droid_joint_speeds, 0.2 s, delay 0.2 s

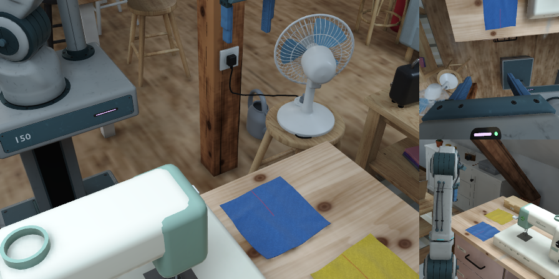R joints -49 20 -2 89 1 71 47, 403 379 1046, 0 0 -100, 0 -100 0, 81. Torso joints 454. Camera 1074 -101 1428, -67 39 -62, 51 86 -1

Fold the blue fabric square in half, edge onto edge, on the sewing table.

[0.34, 0.25, -0.05, -0.01, 0.06, -0.27, -0.42, 0.47, 0.000]
